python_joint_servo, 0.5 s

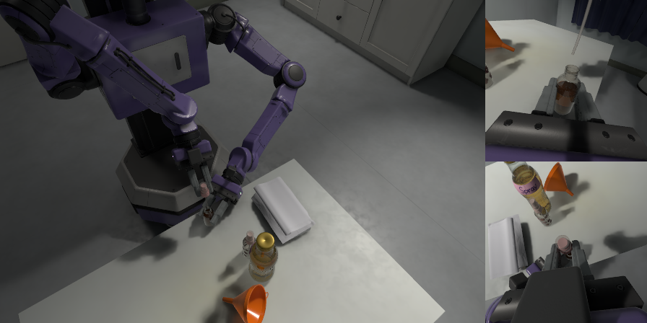R joints 150 0 39 124 68 52 -68, 490 -68 165, 66 -13 -74, -19 -98 0, 22. L joints 55 37 89 100 124 -4 -63, 501 -74 36, 41 -88 -24, -91 -42 0, 32. Torso joints 395. Camera 910 -229 845, -51 34 -79, 56 83 0
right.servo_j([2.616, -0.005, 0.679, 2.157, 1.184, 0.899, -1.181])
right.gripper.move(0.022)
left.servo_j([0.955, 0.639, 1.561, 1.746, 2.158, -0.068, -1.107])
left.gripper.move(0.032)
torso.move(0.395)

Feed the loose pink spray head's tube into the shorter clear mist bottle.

right.servo_j([2.567, -0.055, 0.666, 2.160, 1.100, 0.907, -1.075])
right.gripper.move(0.000)
left.servo_j([0.951, 0.638, 1.564, 1.744, 2.155, -0.066, -1.108])
left.gripper.move(0.022)
